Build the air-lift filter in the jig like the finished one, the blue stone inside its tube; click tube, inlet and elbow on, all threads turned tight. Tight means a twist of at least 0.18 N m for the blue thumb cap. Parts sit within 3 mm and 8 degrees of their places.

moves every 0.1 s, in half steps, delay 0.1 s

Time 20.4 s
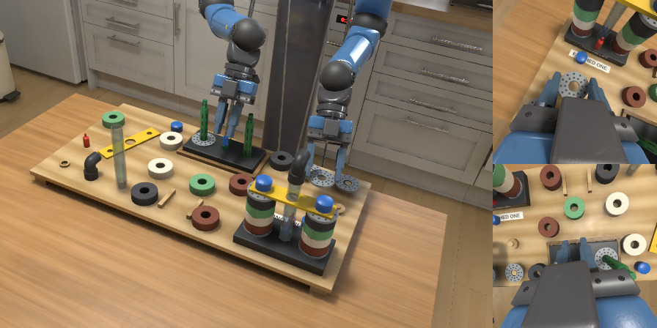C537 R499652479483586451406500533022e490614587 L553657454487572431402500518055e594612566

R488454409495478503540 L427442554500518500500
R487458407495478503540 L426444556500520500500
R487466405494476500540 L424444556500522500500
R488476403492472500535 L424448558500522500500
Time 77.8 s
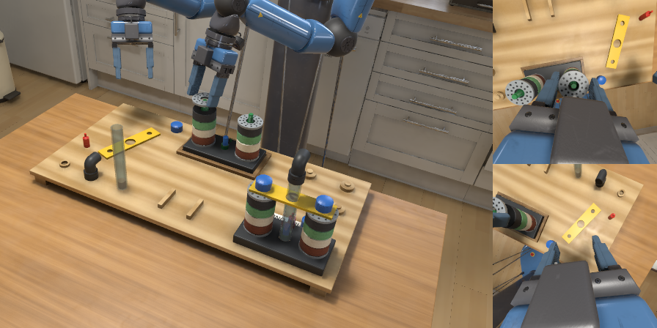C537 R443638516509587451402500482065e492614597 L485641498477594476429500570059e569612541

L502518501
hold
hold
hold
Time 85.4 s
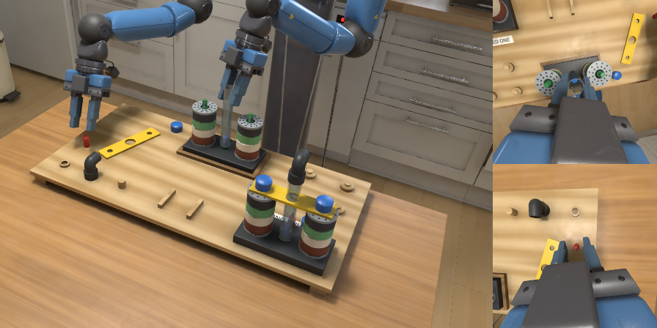C537 R415661492489588454403500525032e475612578 L501637493474593473429500570027e581614545

hold
L500512500
L499526498
L497532497502500499500
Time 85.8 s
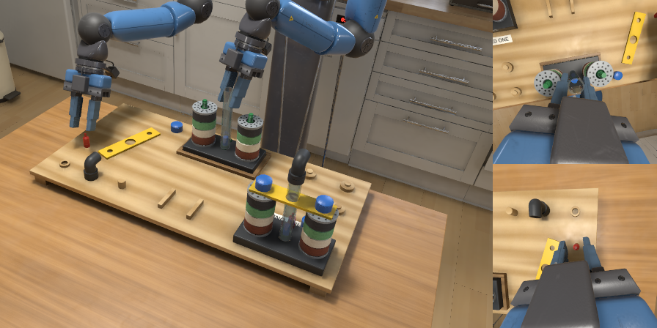C537 R415661492489588454403500525032e475612578 L501640493474593473429500570027e581614545

L499534498503500497500
L499536498
L499536496
hold
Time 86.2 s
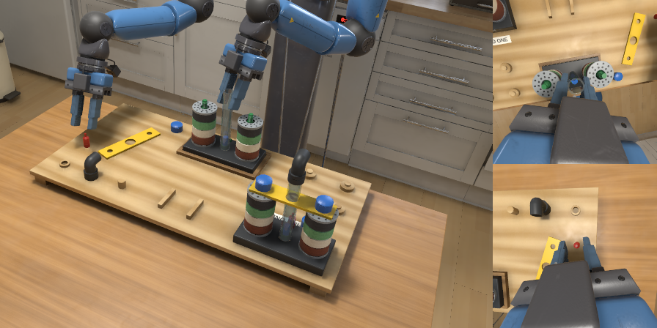C537 R416661493488588454403500525032e475612578 L501640493473592472429500570027e581613546

R497504495
L499532496
L501516498
L502502499503500497500
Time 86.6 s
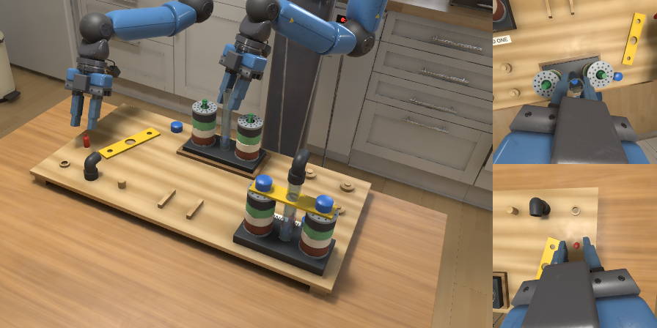C537 R416661492488588454403500525032e475612578 L501640493473592472429500570027e582614546

L501498498
L501496498500500500500
hold
hold
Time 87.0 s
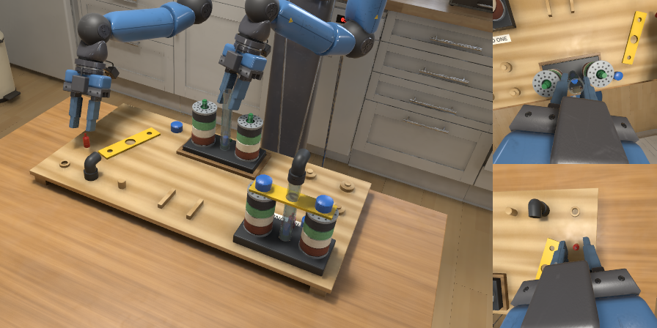C537 R415662492489588454403500525032e475612578 L501640493474593473429500570027e581614546

hold
R500524500
R502546501
R501550502
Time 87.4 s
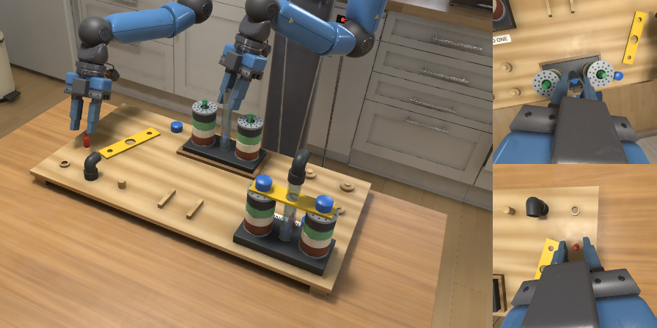C537 R415665492489588454403500525032e475612578 L501640493474593473429500570027e582614546

R501542502
R501524502
hold
R500500500
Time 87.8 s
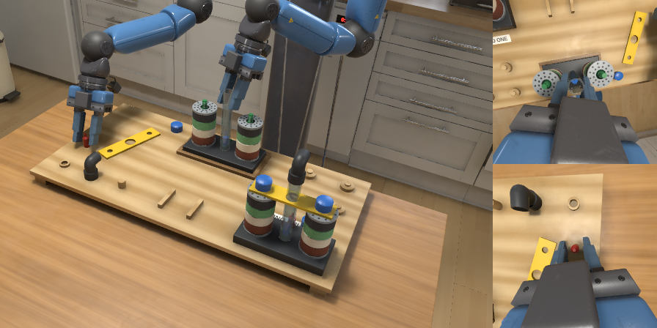C537 R416672492489588454403500525032e475612578 L501640493474593473429500570027e582614546

R500500500500500500477 L502496501500500500510
hold
hold
hold
hold
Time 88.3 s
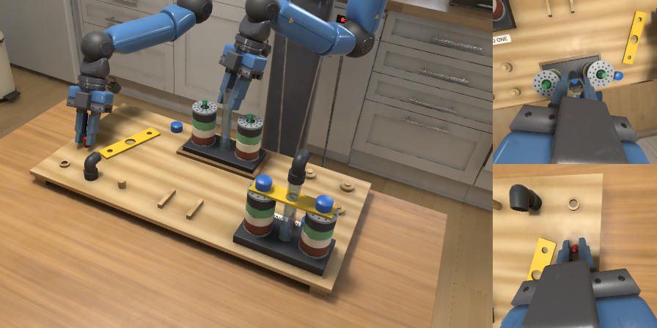C537 R415672492489588454403500525014e475612578 L501640493474593473429500570027e582614546

L500500500
R502496501500500500494 L500496500
R506474502 L500472500
R514452508 L500446500
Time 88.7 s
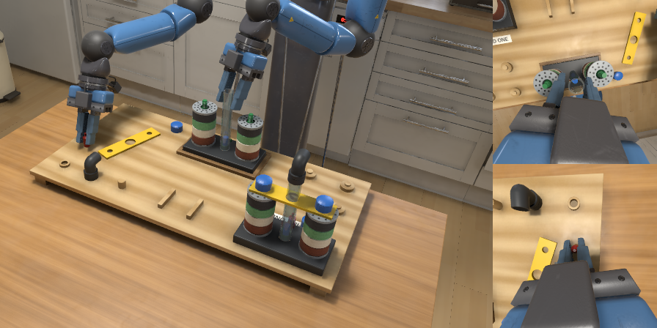C537 R416672492489588454403500525014e475612579 L501639493474593473429500570037e581614545

R541450526 L503444503
R571458543 L513456506500502500500
R590472550 L540470505497506503500
R596484552500500500500 L569484497496510505500
